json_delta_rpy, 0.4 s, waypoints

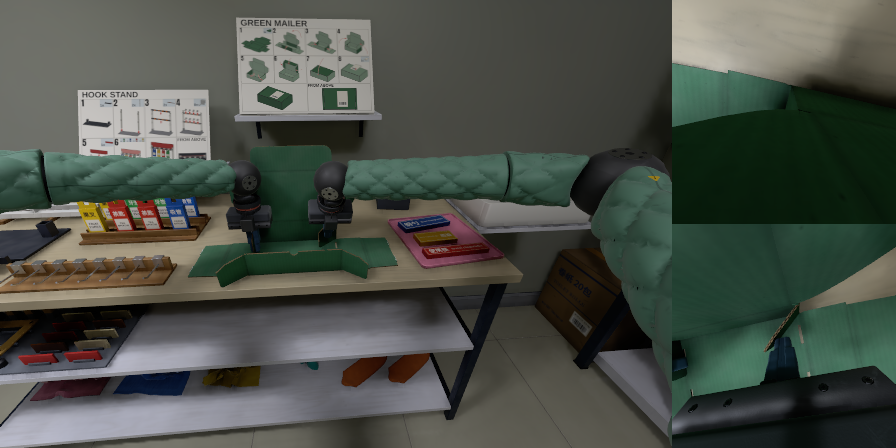R 821 -39 56, 43 4 -90, 2 -100 -4, 0. L 823 171 19, 3 0 -100, 1 -100 0, 2. Base. Head -5 29. Camera 150 -7 458, 87 -7 -49, -8 -100 0

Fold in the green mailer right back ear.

{"right": {"position": {"x": 25.7, "y": 20.0, "z": -2.0}, "rotation": {"roll": -2.0, "pitch": 0.5, "yaw": -1.1}}, "left": {"position": {"x": -1.8, "y": -0.7, "z": -15.8}, "rotation": {"roll": 0.0, "pitch": 1.5, "yaw": 0.3}, "grip": 0.00}, "base": {"forward": 0.1, "left": 0.1, "turn_left": 0.0}}
